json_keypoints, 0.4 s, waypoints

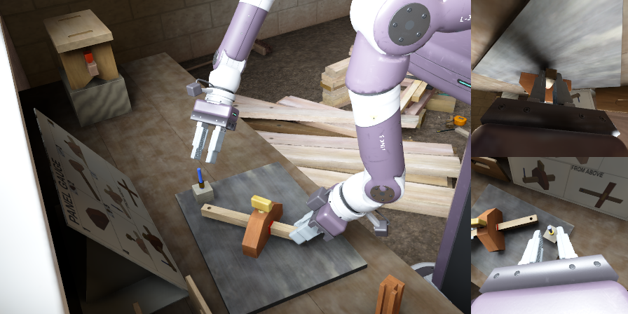R 565 -229 118, 51 41 -75, 63 -78 0, 30. L 449 14 46, 44 -46 -77, 73 69 0, 19. Base. Camera 742 563 676, -25 -78 -58, -93 36 -9
{"right": {"points": [502.9, -278.5, 208.4, 548.8, -209.4, 118.1, 580.4, -248.4, 118.3]}, "left": {"points": [396.1, 70.0, 138.2, 463.2, 27.5, 46.2, 435.1, 1.0, 46.1]}, "base": [0.0, 0.0, 0.000]}

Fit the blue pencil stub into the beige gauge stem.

{"right": {"points": [520.7, -260.8, 174.7, 567.3, -192.5, 84.2, 598.9, -231.5, 85.0]}, "left": {"points": [395.7, 70.3, 138.3, 456.4, 21.0, 46.7, 441.9, 7.2, 46.7]}, "base": [0.0, 0.1, 0.000]}
